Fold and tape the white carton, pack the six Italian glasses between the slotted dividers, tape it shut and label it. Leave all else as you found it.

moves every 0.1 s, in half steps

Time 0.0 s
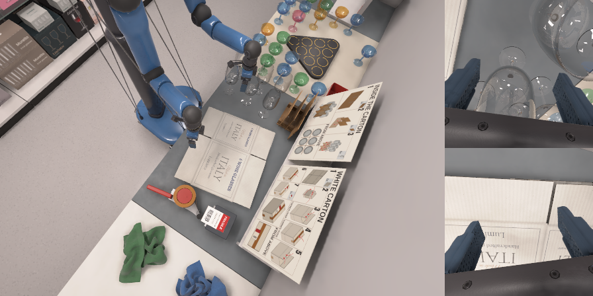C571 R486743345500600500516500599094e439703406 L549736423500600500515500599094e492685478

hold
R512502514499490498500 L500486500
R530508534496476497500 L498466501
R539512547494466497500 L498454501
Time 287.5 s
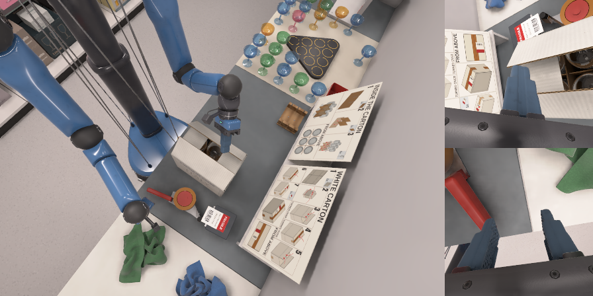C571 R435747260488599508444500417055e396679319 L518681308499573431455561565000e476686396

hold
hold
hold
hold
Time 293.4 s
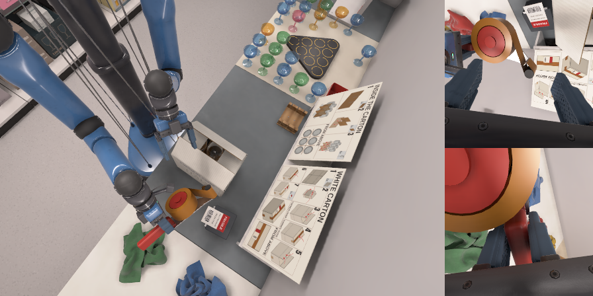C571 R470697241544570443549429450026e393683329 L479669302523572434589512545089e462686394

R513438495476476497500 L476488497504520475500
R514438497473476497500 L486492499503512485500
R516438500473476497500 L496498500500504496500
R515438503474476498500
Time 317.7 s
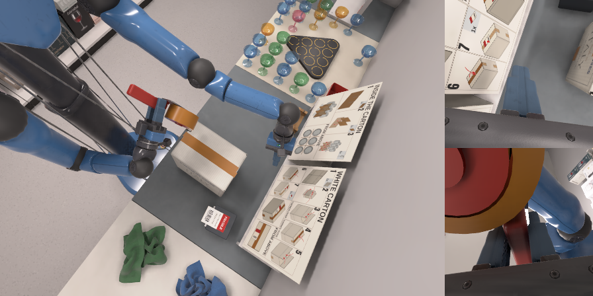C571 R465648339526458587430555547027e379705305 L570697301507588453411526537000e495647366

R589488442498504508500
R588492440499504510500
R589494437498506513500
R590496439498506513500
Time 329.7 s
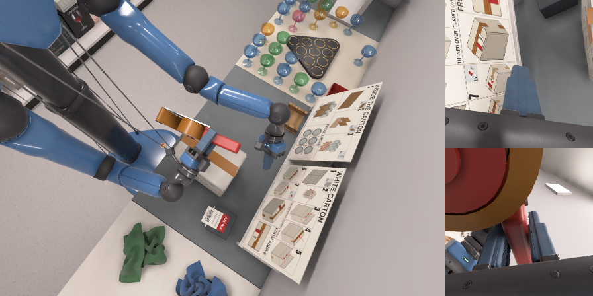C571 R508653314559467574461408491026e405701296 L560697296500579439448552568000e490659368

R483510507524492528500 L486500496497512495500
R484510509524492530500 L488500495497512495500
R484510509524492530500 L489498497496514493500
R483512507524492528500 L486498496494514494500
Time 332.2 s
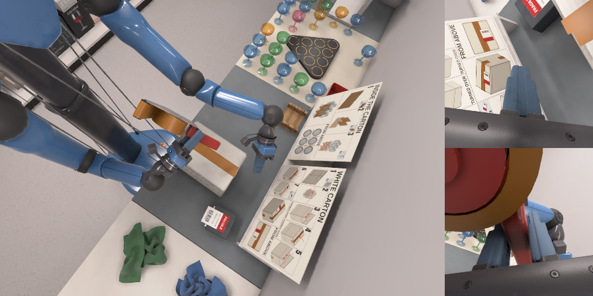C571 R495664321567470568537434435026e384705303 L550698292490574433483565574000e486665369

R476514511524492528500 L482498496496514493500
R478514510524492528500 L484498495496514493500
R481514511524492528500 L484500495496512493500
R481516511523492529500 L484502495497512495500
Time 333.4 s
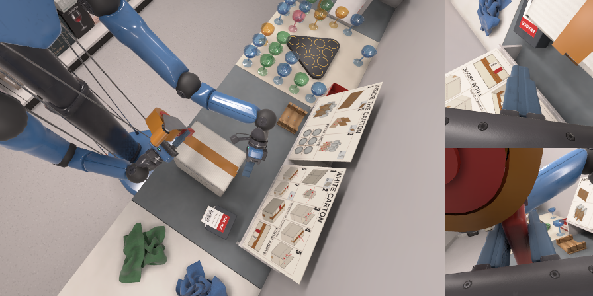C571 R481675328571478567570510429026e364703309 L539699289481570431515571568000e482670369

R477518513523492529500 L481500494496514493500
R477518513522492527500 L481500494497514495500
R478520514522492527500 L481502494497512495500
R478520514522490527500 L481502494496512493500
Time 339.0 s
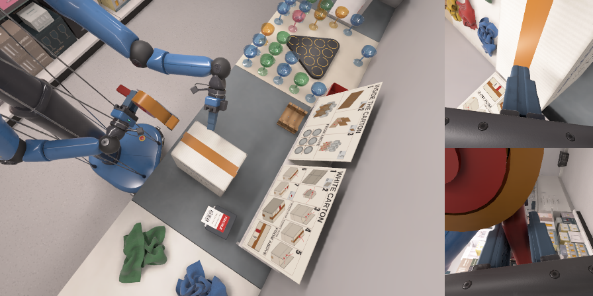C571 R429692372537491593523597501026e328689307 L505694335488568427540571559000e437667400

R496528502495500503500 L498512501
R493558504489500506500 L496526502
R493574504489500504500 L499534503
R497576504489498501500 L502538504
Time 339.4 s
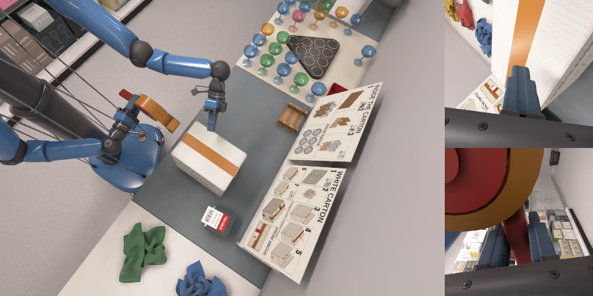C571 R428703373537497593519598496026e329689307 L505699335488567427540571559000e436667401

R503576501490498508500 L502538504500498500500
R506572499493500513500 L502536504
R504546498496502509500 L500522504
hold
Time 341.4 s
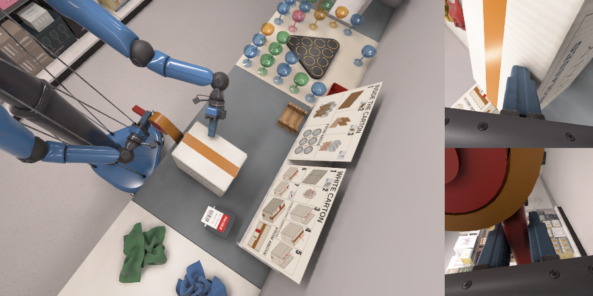C571 R431734372538502593511599493026e340693310 L506714335488566426540571558000e437667401

R483564511503500505500
R495574503503500505500
R504576498503500505500
R518562490
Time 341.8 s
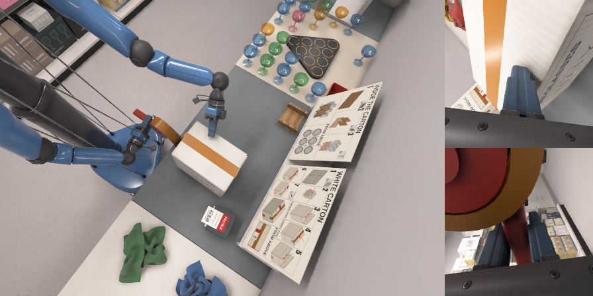C571 R429750373538501593506600497026e349696310 L506714335488566426540571558000e437667401

R527542483498498501500
R527526483
R520514487
R511514491
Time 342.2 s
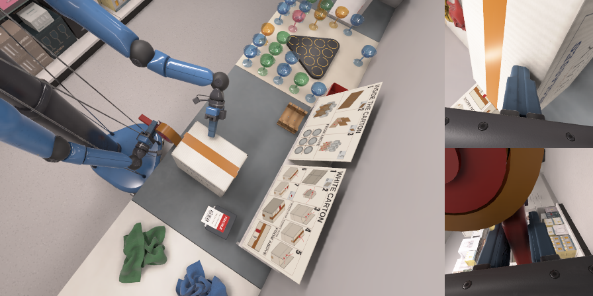C571 R434757370537501593505600497026e359697312 L506714335488566426540571558000e437667401

R505518497
R508520498
R507522496
R507522496
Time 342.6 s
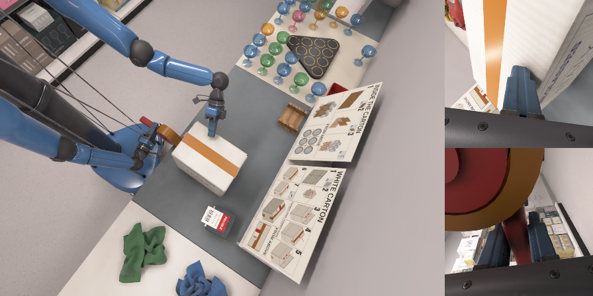C571 R434762369536501593505600497026e365697312 L506714335488566426540571558000e437667401

R508520498
R508512498
R506502499499502498500
R496490505500502500500
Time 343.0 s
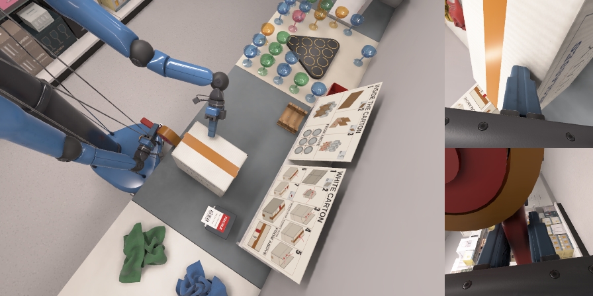C571 R434765370536501593505600497026e369697313 L506714335488566426540571558000e437667401

R483476511502502504500
R475464516505500504500
R473452517506500506500
R480434513507500508500
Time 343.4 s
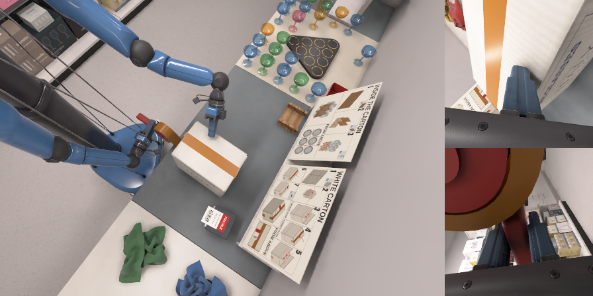C571 R430757373537500593499600500026e356697311 L506714335488566426540571558000e437667401

R490420508508500510500
R495412503510500510500
R496410502511500512500
R497408504510500510500
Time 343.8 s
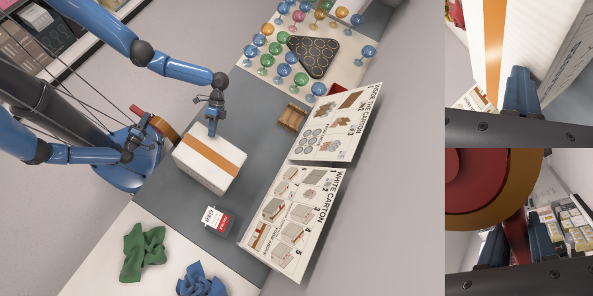C571 R428739374537498593489599507026e342694308 L506714335488566426540571558000e437667401

R497412504509500509500
R498444501506500506500
R500480500
R502496499
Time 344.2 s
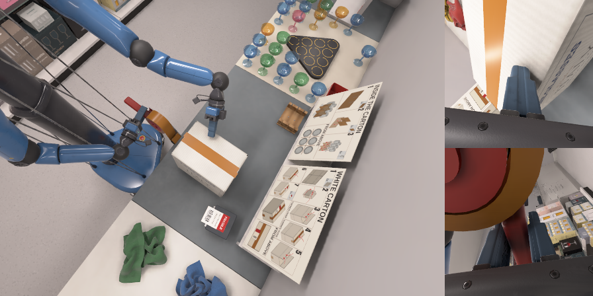C571 R427727375537496593483598511026e336692306 L506714335488566426540571558000e437667401

hold
R500496500498500496500 L496508500
R495480503495494487500 L496478500
R489458506488486475500 L496444500
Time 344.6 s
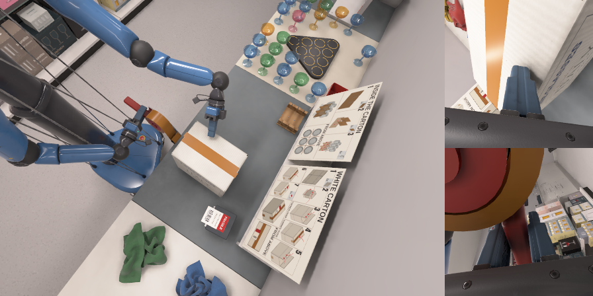C571 R427725375535495593486599510026e336692307 L505712335488567427540571558000e436668401

R486446508485482469500 L500448500
R483446507485482469500 L498480501
R487454501485482469500
R491460496484484470500 L500498500
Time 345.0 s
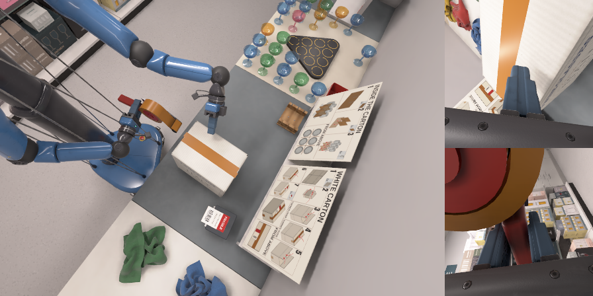C571 R423714376521500598508600498026e335692308 L505705335488567427540571558000e436668401

R495466491481486469500
R499472487479488470500
R503478480477492471500
R504482475476494472500
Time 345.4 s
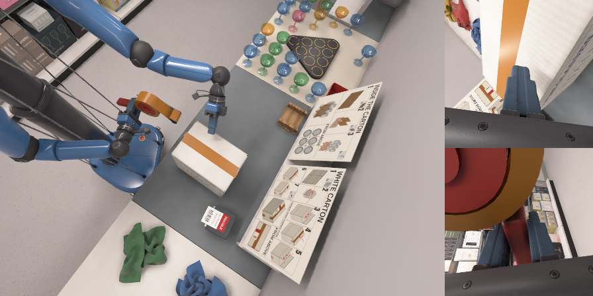C571 R423708373514512598530594484026e336692311 L506705335488567427540571558000e436668401

R510488469474494473500
R516494464472496474500
R521500454470500475500
R526502447470502478500
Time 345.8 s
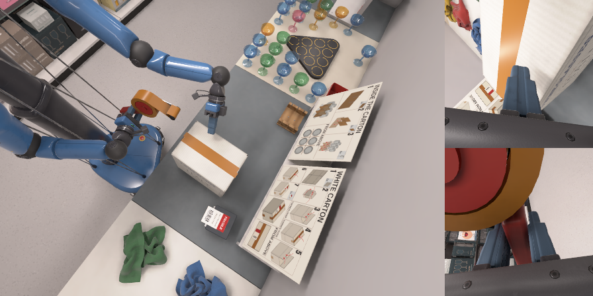C571 R427707364515530594548581466026e338693314 L506705335488567427540571558000e436668401

R529504441469504481500
R531508433467506482500
R533512423466508484500
R535514414465510487500
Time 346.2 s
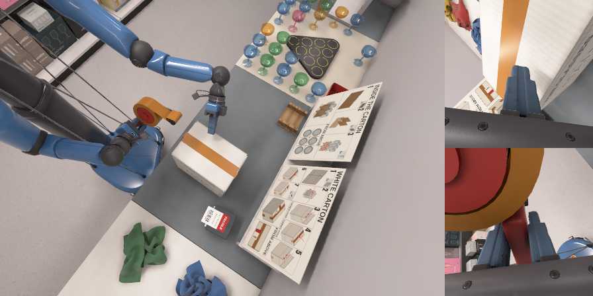C571 R433709349524550583555564446026e343694318 L506705335488567427540571558000e436668401

R535516406466512489500
R531518399466514492500
R525520392468514495500
R521518388470514499500
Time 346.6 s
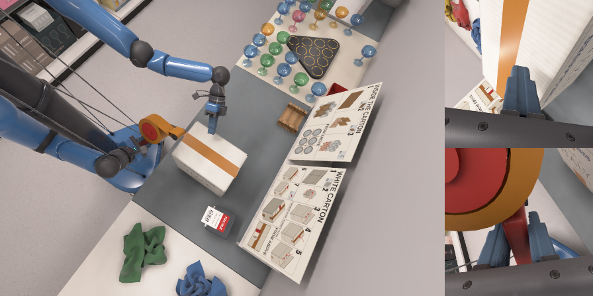C571 R440713327534567566552544427026e350695320 L506705335488567427540571558000e436668401

R515518387470516500500
R509518388473518501500
R502518387475518505500
R496518393478516505500
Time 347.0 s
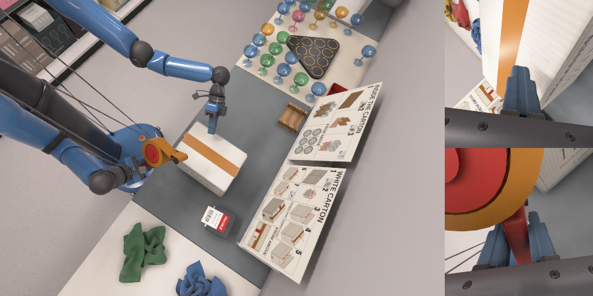C571 R442718302540580545541529413026e357697319 L506705335488567427540571558000e436668401

R496510431486510503500
R498502476
hold
hold
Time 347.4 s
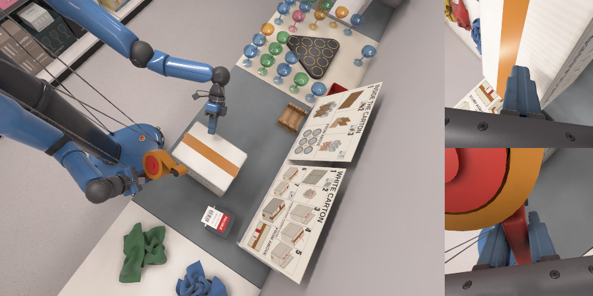C571 R442719292540584538537524410026e360697318 L506705335488567427540571558000e436668401

hold
hold
R489506451495508503500
R479514404488516507500
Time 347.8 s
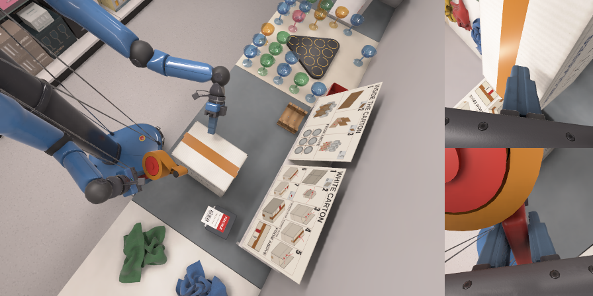C571 R441720289539585536534522409026e361697317 L506705335488567427540571558000e436668401

R473514389484518509500
R467516390482516510500
R460516394485516510500
R453514398486518512500
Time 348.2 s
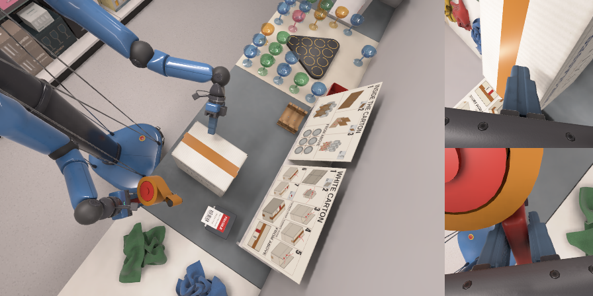C571 R434724265536591521521514403026e366697312 L506705335488567427540571558000e436668401

R447514399487518514500
R442514404489516513500
R434516409491516512500
R428516412492518514500
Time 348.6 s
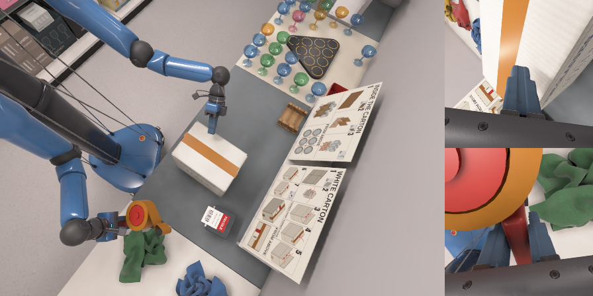C571 R421728243528596509507507401026e370697306 L506705335488567427540571558000e436668401

R424514416494518515500
R423514422494516515500
R417516427495516516500
R410516433497516515500
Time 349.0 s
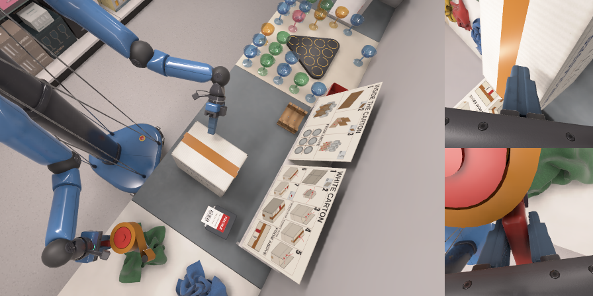C571 R404733226516599502493503400026e371696298 L506705335488567427540571558000e436668401

R406516438499516514500
R405516440499516514500
R402516447500516516500
R398516456500516516500
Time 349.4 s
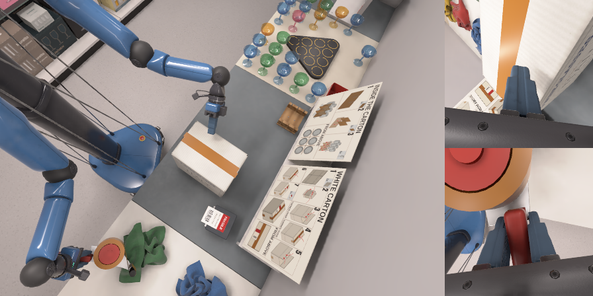C571 R383737213504600501481502402026e370694290 L506705335488567427540571558000e436668401

R396516461502514517500
R392516466502514517500
R391516473502514517500
R393518479504512516500
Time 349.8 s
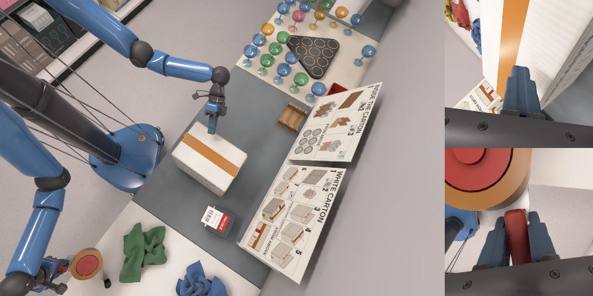C571 R360742205491600503470500405026e366692283 L506705335488567427540571558000e436668401

R391518485507512517500
R397516488506512515500
R436508492503508510500
R477504499
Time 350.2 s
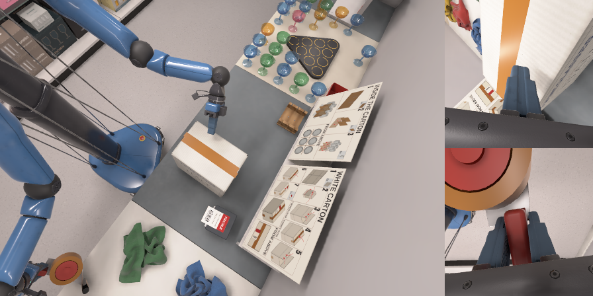C571 R341745202482598508463501407026e362690277 L505705335488567427540571558000e436668401

hold
R499500503502500504500
hold
R500498500
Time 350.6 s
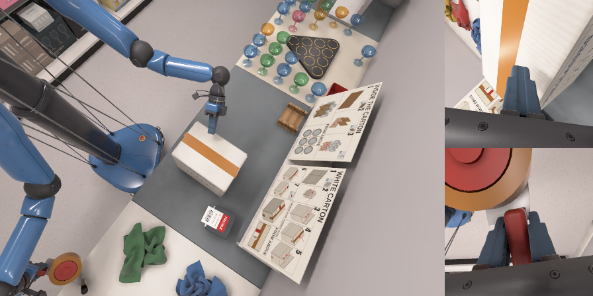C571 R340746202480598508463500407027e362690277 L506705335488567427540571558000e436668401

R500488500e501488497 L497488499e498492501
R500474500e501472497 L498472501e498476501
R500460500500500500500e500462500 L500462500e500462500
R500456500e498460501 L499462503e500460500
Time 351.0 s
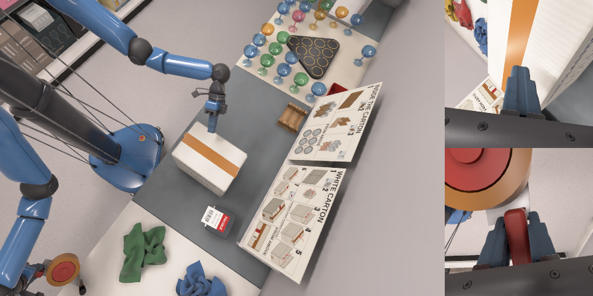C571 R340741202478597509463500407026e362685277 L506700335488567427540571558000e436663401

R501466502e498470501 L499472503e498470501
Re498486501
R500496500500500496500
hold
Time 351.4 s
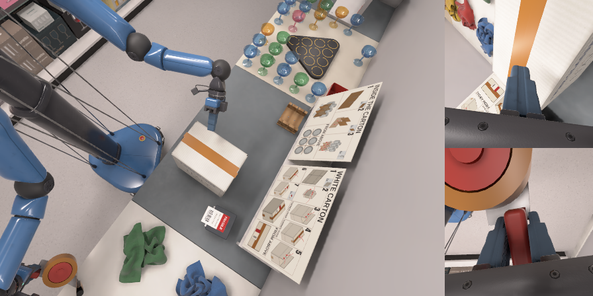C571 R340737202479597509463500407026e362681277 L505697335488567427540571558000e436659401

hold
hold
hold
B504504500
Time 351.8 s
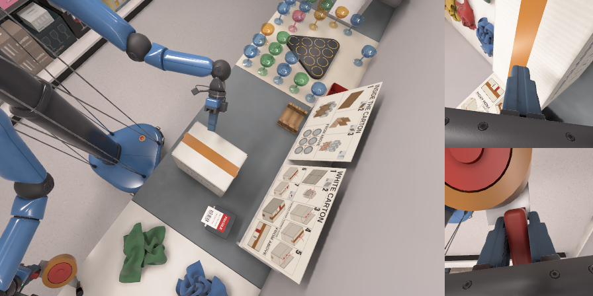C571 R340737202480598509463501407026e362681276 L506697335488567427540571558000e436659401

R501496502 B512509500
B520514500
B526518500
B530522500
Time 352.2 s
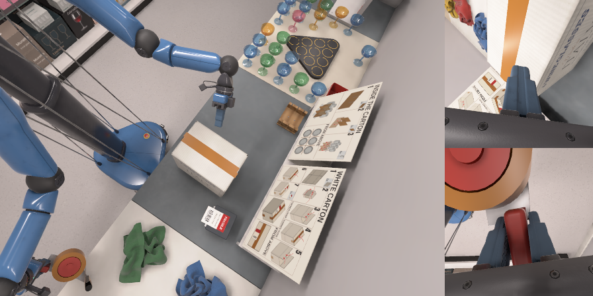C571 R349737208480598509463501407026e370681282 L515696341488567427540570558000e444659406

B532523499
B531522499
R497496499499500498500 B527520500
B522516500
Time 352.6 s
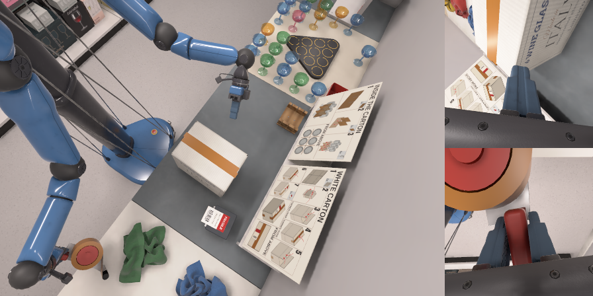C571 R364737218479597508463500407026e384681291 L530697350488567427540571558000e458659415

B515511499
B508506500
R496500497
hold
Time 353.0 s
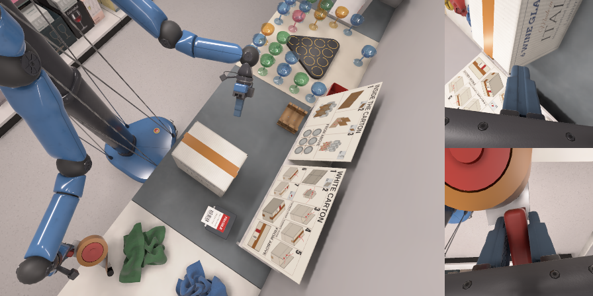C571 R367737220479597508463500407026e388681294 L532697352487567427540571558000e463659418

B501501499
L498498501 B503502500
B504502500
B504503500
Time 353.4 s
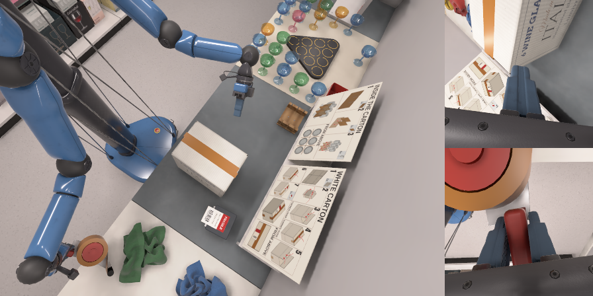C571 R367737220480598508463500407026e389681295 L533697352488567427540571558000e464659419

B505504500
B506504500
B506504500
B506505500
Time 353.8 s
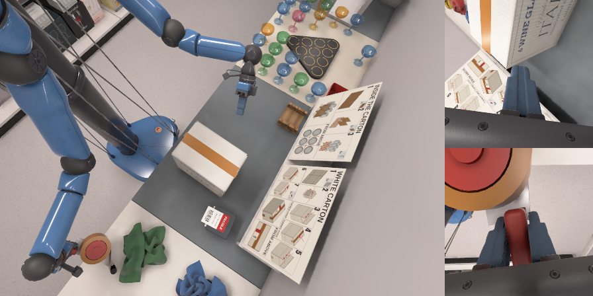C571 R370737222479598508463500407026e392681296 L536697354488567427540571558000e466659420

B507505500
B508505500
B508506500
B508506500
